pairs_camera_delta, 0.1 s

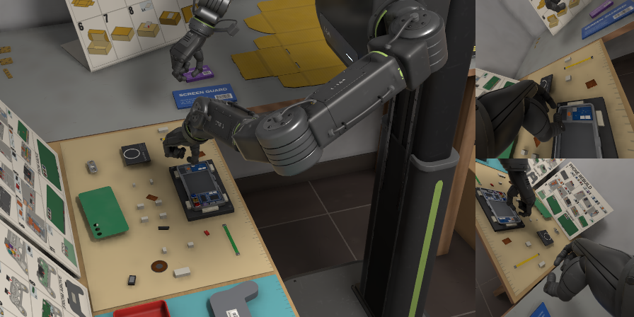R -120 -193 1814, 0 79 61, -78 39 -50, 7, tips 15 25 91, 15 54 91, 6 36 62, -8 34 55, -18 33 50. L -119 5 1686, 0 79 61, 77 39 -51, 3, tips 15 -28 91, 15 -51 92, 5 -36 62, -8 -34 56, -18 -33 50. Base. Camera 1084, 0 -79 -61

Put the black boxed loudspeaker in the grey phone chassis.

R: position x=+0 y=+0 z=+0 grip=-1 middle middle_x=+0 middle_y=+0 middle_z=+0 ring ring_x=+0 ring_y=+0 ring_z=+0 little little_x=+0 little_y=+0 little_z=-1 | L: position x=-2 y=+5 z=-5 rotation rx=+0.0 ry=-0.7 rz=-0.7 grip=+3 thumb thumb_x=+0 thumb_y=+3 thumb_z=-1 index index_x=+0 index_y=-3 index_z=-1 middle middle_x=+0 middle_y=+0 middle_z=+0 ring ring_x=+0 ring_y=+0 ring_z=+0 little little_x=+0 little_y=+0 little_z=+0 | base forward=+0 left=+0 turn_left=+0.0
